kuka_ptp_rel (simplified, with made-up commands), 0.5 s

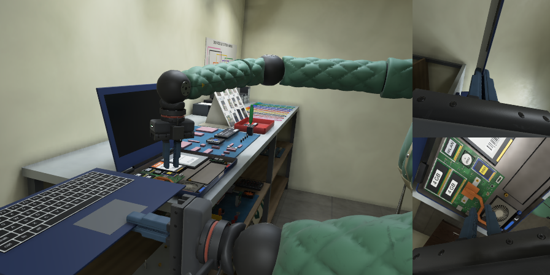R joints 91 0 -96 77 -88 84 -62, 773 270 69, 0 0 -100, -66 -75 0, 16. L joints 62 98 -93 122 -56 -39 48, 654 613 89, 100 0 0, 0 0 100, 3. Torso joints 595. Base. Camera 392 999 343, 35 -91 -23, -93 -37 6

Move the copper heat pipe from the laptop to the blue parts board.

R: PTP_REL {A1 -1.83, A2 -0.28, A3 -1.30, A4 -0.36, A5 -1.44, A6 -1.68, A7 0.09}
L: PTP_REL {A1 0.78, A2 -0.46, A3 -1.53, A4 -0.45, A5 -0.82, A6 -0.51, A7 0.49}
L: GRIP(0.0)
SET_torso({t1 7.8})
